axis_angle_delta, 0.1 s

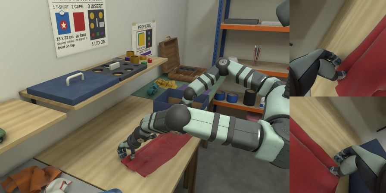R 590 -185 16, 1 0 -100, 98 -21 1, 25, tips 13 21 105, 18 58 106, 3 58 105, -11 59 102. L 652 138 18, 3 0 -100, -97 22 -3, 30, tips 13 -18 104, 18 -61 105, 4 -60 105, -11 -61 102. Base. Camera 161 860 693, 45 -81 -39, -88 -48 0

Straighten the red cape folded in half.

right position: 0.0 0.0 -0.1; gripper: 2.6; thumb: 0.0 0.0 0.0; index: 0.0 0.0 0.0; middle: 0.0 0.0 0.0; ring: 0.0 0.0 0.0
left position: 0.0 0.0 -0.1; thumb: 0.0 0.0 0.0; index: 0.0 0.0 0.0; middle: 0.0 0.0 0.0; ring: 0.0 0.0 0.0
base: 0.0 0.0 0.0
